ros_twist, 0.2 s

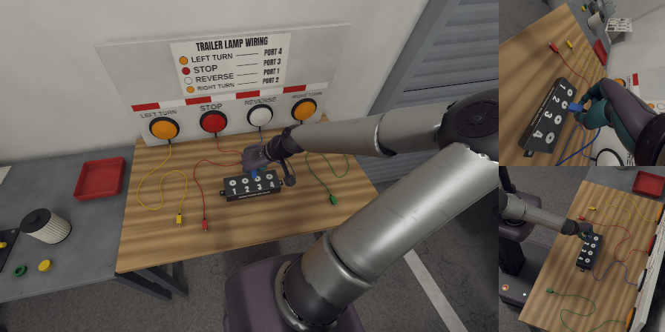R 454 28 156, 35 -10 -93, 11 99 -7, 4, tips 16 34 124, 16 61 125, 7 45 63, -10 42 56, -22 42 51. Base. Camera 15 137 759, 60 -13 -79, -21 -98 0

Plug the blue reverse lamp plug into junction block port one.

twist: {linear: {x: 0.045, y: 0.087, z: -0.011}, angular: {x: -0.04, y: -0.67, z: -0.08}}
gripper: {position: 0.000}
thumb: {thumb_x: 0.000, thumb_y: 0.000, thumb_z: 0.000}
index: {index_x: 0.000, index_y: 0.000, index_z: 0.000}
middle: {middle_x: 0.000, middle_y: 0.000, middle_z: 0.000}
ring: {ring_x: 0.000, ring_y: 0.000, ring_z: 0.000}
little: {little_x: 0.000, little_y: 0.000, little_z: 0.000}
cmd_vel: {linear: {x: 0.000, y: 0.000}, angular: {z: 0.00}}
